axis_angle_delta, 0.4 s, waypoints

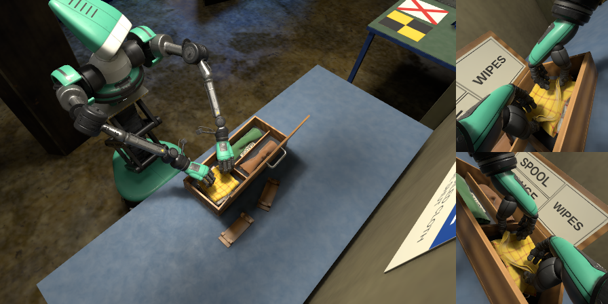R 680 -32 877, 24 12 -96, 86 44 27, 22, tips 15 28 124, 21 66 126, 4 66 125, -13 66 121, -28 68 110. L 692 58 879, 21 -17 -96, -75 61 -26, 22, tips 15 -28 124, 21 -66 125, 4 -65 125, -12 -66 122, -27 -68 109. Base. Camera 1175 -483 2069, -36 44 -82, 75 66 2

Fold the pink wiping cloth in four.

right position: -0.3 0.0 -0.1; rotation: 0.61 -0.79 0.01 0.8; gripper: 2.3; thumb: 0.0 0.0 0.0; index: 0.0 0.0 0.0; middle: 0.0 0.0 0.0; ring: 0.0 0.0 0.0; little: 0.0 0.0 0.0
left position: -0.3 0.0 -0.1; gripper: 2.3; thumb: 0.0 0.1 0.1; index: 0.0 0.0 -0.1; middle: 0.0 0.0 0.0; ring: 0.0 0.0 0.0; little: 0.0 -0.1 0.0
base: 0.0 0.0 0.0
